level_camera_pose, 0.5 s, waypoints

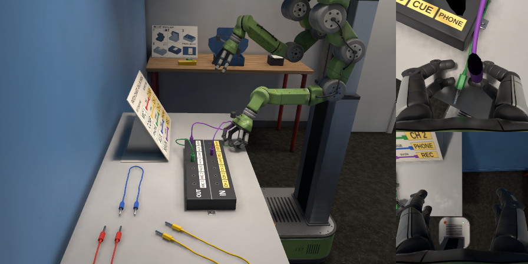R 120 420 1698, -49 87 -7, -7 5 100, 126, tips 18 -74 147, 18 74 147, -18 74 147, -18 -74 147. L 159 667 1285, -51 82 -26, -46 0 89, 24, tips 18 20 131, 18 -20 131, -18 -20 130, -18 19 130. Base. Camera 678, 1 43 90, 100 -3 0
R530605674451587493493505600126t500500500i500500500m500500500r500500500 L540667571449582474454500589024t500500500i500500500m500500500r500500500 B500500500

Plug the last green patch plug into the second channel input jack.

L540667571449582474454500589010t500493500i500508500m500507500r500493500
